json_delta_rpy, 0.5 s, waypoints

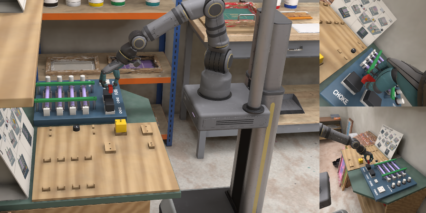R 518 79 130, 0 0 -100, 100 0 0, 12, tips 12 27 104, 18 50 106, 3 52 105. Base. Camera 682 1840 969, -18 -87 -46, -98 18 5

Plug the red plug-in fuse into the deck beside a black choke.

{"arm": {"position": {"x": 5.4, "y": -140.7, "z": -12.1}, "rotation": {"roll": -0.2, "pitch": -0.2, "yaw": -0.1}, "grip": 0.00, "thumb": {"thumb_x": 1.3, "thumb_y": 12.2, "thumb_z": -3.7}, "index": {"index_x": -0.7, "index_y": -8.3, "index_z": -2.9}, "middle": {"middle_x": 0.2, "middle_y": -2.0, "middle_z": -0.9}}, "base": {"forward": -0.1, "left": 0.1, "turn_left": 0.0}}
